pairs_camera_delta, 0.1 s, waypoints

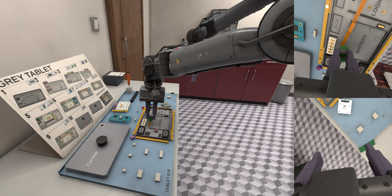R 203 -113 744, -18 94 28, -71 -33 62, 94. L 17 73 579, -4 91 40, 99 9 -9, 16. Base. Camera 395, -1 -88 -47

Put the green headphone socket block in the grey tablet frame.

R: position x=-1 y=+0 z=+0 | L: position x=-12 y=-6 z=+31 rotation rx=+0.2 ry=+4.1 rz=-2.9 grip=-4 | base forward=+1 left=+0 turn_left=+0.0
